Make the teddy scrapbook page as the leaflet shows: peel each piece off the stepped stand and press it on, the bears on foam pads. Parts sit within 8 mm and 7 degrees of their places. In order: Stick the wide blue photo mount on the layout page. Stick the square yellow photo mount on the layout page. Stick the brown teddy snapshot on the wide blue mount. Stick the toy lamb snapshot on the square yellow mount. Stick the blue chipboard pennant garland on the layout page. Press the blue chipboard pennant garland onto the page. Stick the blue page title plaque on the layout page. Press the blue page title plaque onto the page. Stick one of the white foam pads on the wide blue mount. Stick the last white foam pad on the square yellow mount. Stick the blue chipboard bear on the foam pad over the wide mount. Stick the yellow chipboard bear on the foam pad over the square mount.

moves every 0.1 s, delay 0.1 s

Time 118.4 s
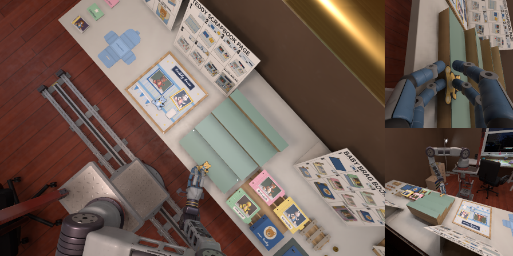C586 R500792215516542589537413534008t518488646i518512646m482511647r482489647e508674155

Rt500504500i500495500m500495500r500505500
Rt500504500i500495500m500495500r500505500
R500498500t500504500i500495500m500499500r500501500
R499491500t500502500i500498500m500498499r500502499
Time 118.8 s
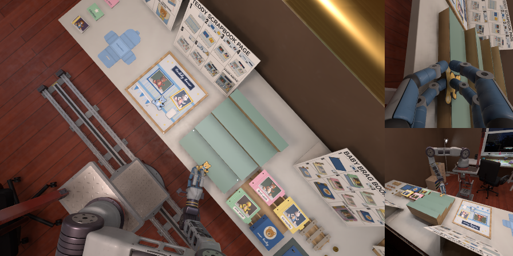C586 R500792215516542589537413534000t518493646i518507647m482508647r482491648e508674155

R498482499t500502499i500495498m500493497r500508497
R496472499t500506496i500490494m500487494r500513494
R494467502t500510494i500485491m500482491r500518491
R486473511500500501500t500503498i500495497m500492496r500507496
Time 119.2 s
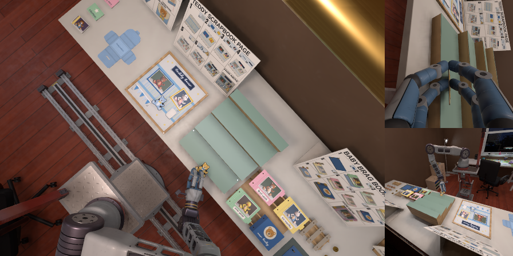C586 R499783215516542589537413534000t518494646i518505646m482507647r482493646e506667155

R478483521t500501500i500498499m500495498r500504498
R471492531499500502500
R466497537t500501499i500498499
R464499540499500502500t500501499
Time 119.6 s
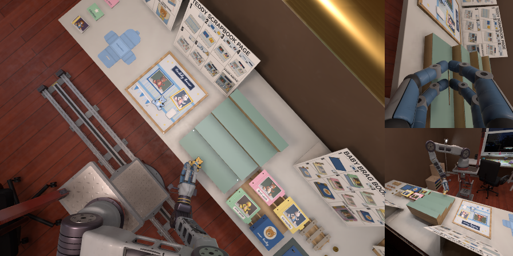C586 R487777227515543589539415535000t518493646i518506646m482507646r482493646e507660169

R464500539499500502500
R464500539498501501500t500502500i500497499
R464500539498501501500
R464500541499500502500
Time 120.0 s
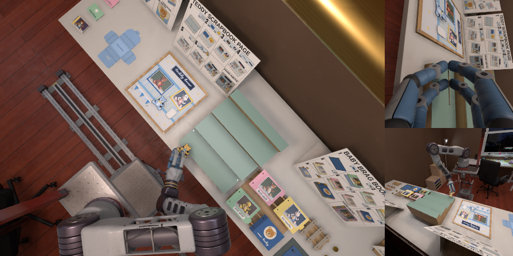C586 R472777244515546588541417537000t518493646i518506646m482507646r482493646e505665199

R467500542499500502500t500502499
R471502545
R477503547499501501500
R484505550499501502500
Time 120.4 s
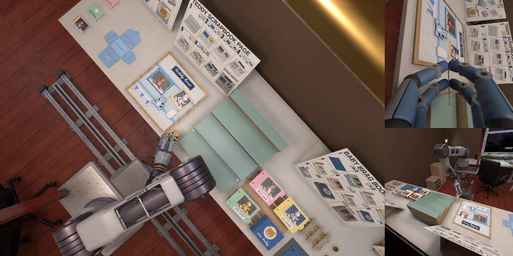C586 R461778261514547587543418538000t518493646i518506646m482507646r482493646e495666226

R490506551499501502500
R496508550499501501500
R500511546499501501500
R501517535
